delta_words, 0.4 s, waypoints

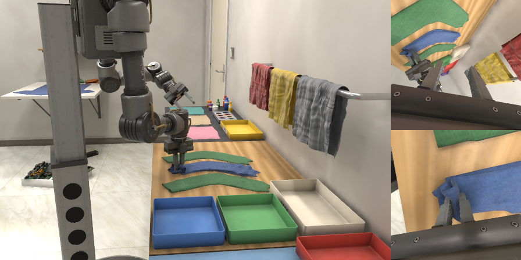R -63 521 1247, 0 100 -1, 88 0 48, 14. L -33 316 1505, 60 50 -63, 73 -67 16, 50. Base. Camera 537, 0 28 96, 100 -1 0

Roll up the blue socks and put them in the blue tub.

R right 6 down 3 away 3 tipaway 0 close 6 L right 1 B500500500
